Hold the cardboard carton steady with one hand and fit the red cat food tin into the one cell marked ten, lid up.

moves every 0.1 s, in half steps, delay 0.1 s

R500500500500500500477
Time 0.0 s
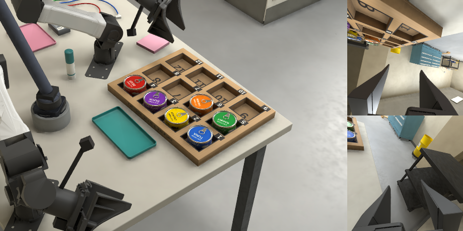C542 R482714420590544495527437427075 L512715575581544462542501591075

R502500513492488506500 L500498500507504500500
R502502535476468514500 L499496498519512499500
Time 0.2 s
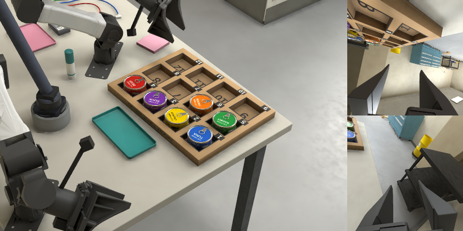C542 R482714420590544495527437427052 L512715574581544462542501591075

R503500563460444519500 L498496497528522498500
R504492586447420521500 L497494492537532497500
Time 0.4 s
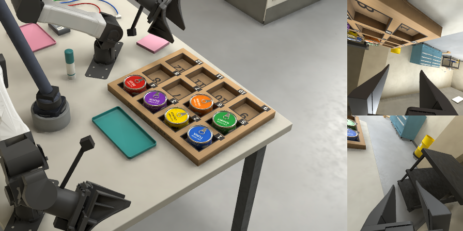C542 R482715422589546499532436430052 L512716574581544461544499590075

R501488600436402519500 L495490489543540496500
R493490605431390512500 L493490483547548495500
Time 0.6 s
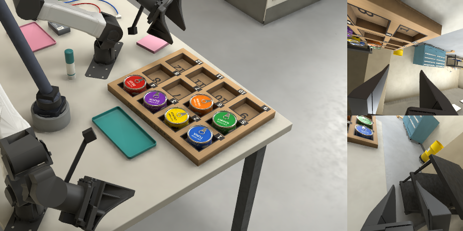C542 R483713428586550511547432444052 L512716573578547459550493587075

R485496604428384507500 L489492476548554497500
R474500599428382500500 L486496471550560500500
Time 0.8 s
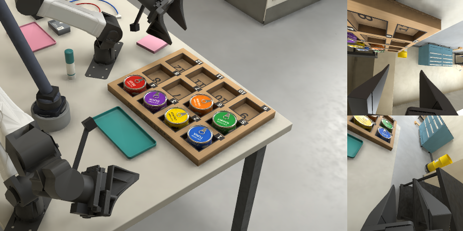C542 R484712436580554525560427467052 L512715572574550455558485580075

R470500592428378490500 L479498468550562500500
R468502586431378483500 L475502466550566503500
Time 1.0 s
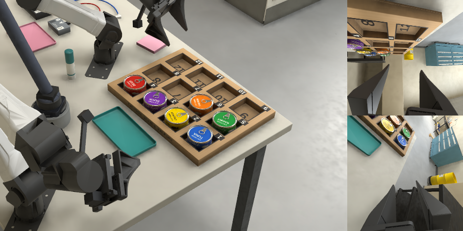C542 R483711444571559538565424495052 L512714569568554450568478570075

R468502579434376477500 L468504466547568502500
R468504571437376470500 L461506466545568506500
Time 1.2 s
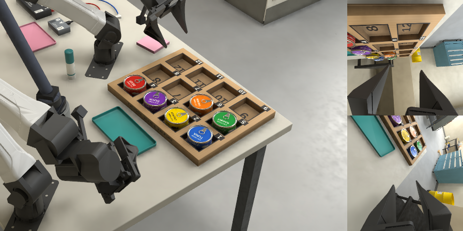C542 R482710451561562549560423524052 L510714566560559446578472556075

R471504565441376465500 L456506467543570507500
R472506559445376460500 L449508467540572510500
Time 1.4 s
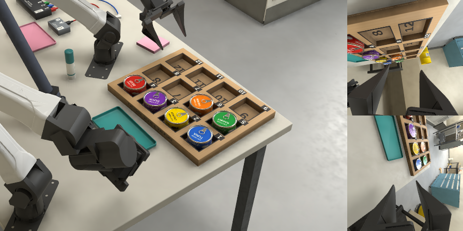C542 R480710457549565557544424548052 L508715563551565443586469541075

R474508555450374457500 L445506467539572512500
R478510553453372452500 L441506469536572514500
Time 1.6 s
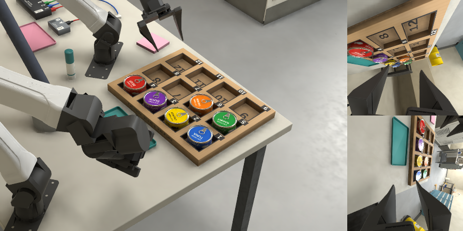C542 R478710462538568563522428566052 L505715560540570441592468524075

R480510549460372450500 L440506470534572516500
R482512548465372447500 L440506475533570517500
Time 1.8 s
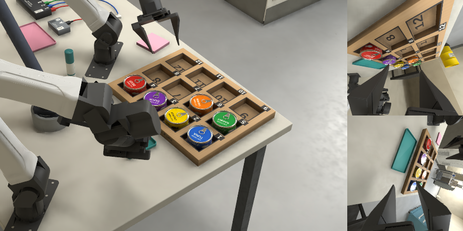C542 R477710468526571566494433574052 L502716556527576441595470506075

R484514549470372443500 L442506478531568518500
R487514549474370443500 L445504482528566517500
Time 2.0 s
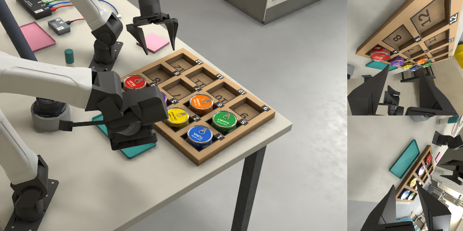C542 R475711472514573567466440573052 L498717554515580442596475489075

R489516553478368442500 L451504484527562516500
R492518553483368442500 L457504486524558515500
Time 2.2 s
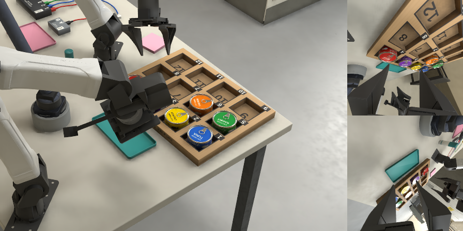C542 R474712477504575566440449561052 L494717552503584446594480474075

R493518555486368442500 L462504487523554513500
R493520555491368443500 L470502487519548511500
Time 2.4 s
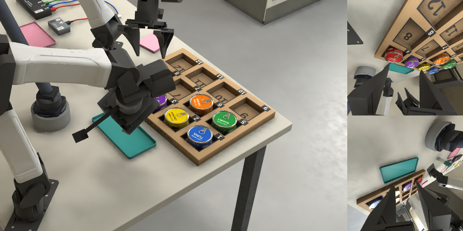C542 R473713482494577563419459541052 L491718550492586450591486461075

R493520558492370445500 L477502487517544511500
R491520559497372449500 L482500488514540507500
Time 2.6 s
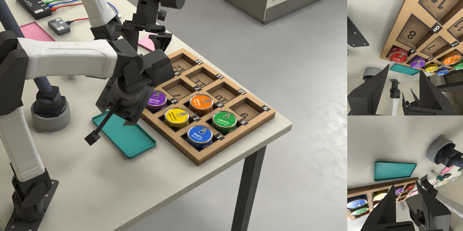C542 R471714488483580558404473509052 L488719549482588456585492449075

R490520557500380452500 L487500487513534506500
R491518552501390458500 L490502485511530505500
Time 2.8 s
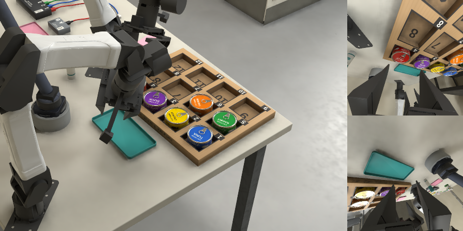C542 R470715491477582553403480489052 L488719548478589459582495443075

R491518544503404465500 L492502488509526503500
R494514538502418470500 L498502489507522503500
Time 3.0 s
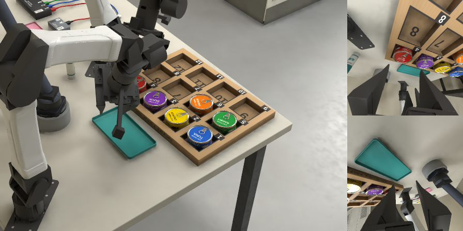C542 R469717495472583548407489465052 L486720547474589463579497438075

R497512531502434477500 L500500493506516501500
R497510524501450483500
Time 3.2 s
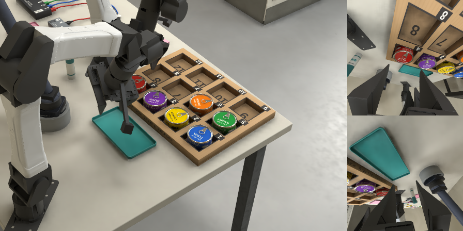C542 R467718498469585543414494449052 L486720546471589465576500435075

R501506516500464486500
hold
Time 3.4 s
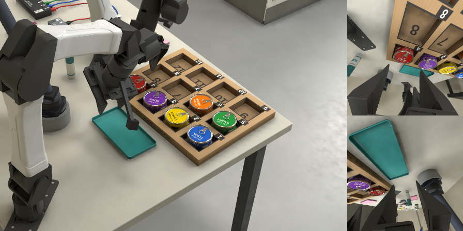C542 R467719500467585540420498439052 L486721546470589466575500434075

hold
hold
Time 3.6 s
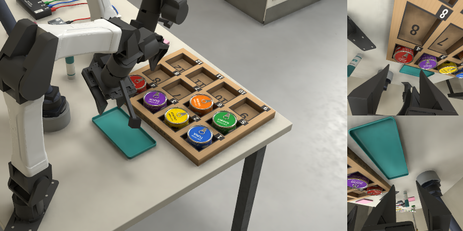C542 R467719500467586539423499436052 L486720546470589466575500434075

hold
R505498504
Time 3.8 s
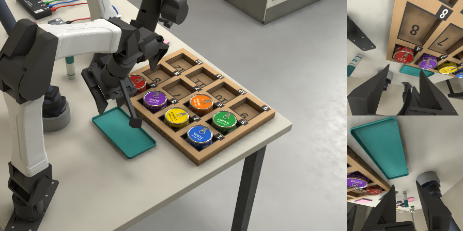C542 R467719500467586539424500435052 L486720546470589467575500433075

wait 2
L501512494501502494500
L499532491503498491500
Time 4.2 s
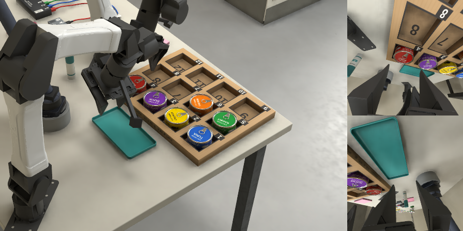C542 R467719501467586538424500435052 L486720546470589466575500433075

L494548487
L486564486504498492500
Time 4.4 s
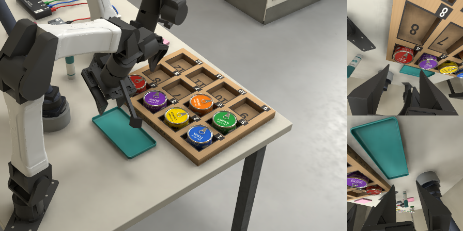C542 R467719501467586538424500435052 L486722545470590467574500433075

L486566486506498494500
L488564482504498495500
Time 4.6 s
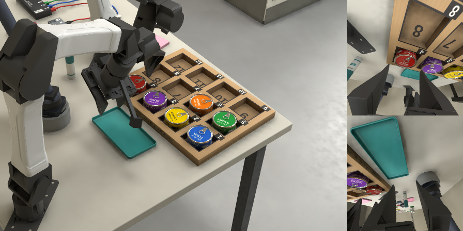C542 R467719501467586538424500435052 L483726545470590469574502432075

L491558482502498496500
L493550486503498498500
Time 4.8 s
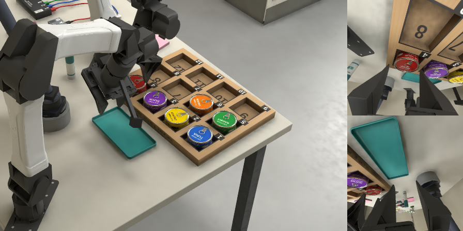C542 R467719501467586538424500435052 L482730544470591470573502432075

L496536491
hold
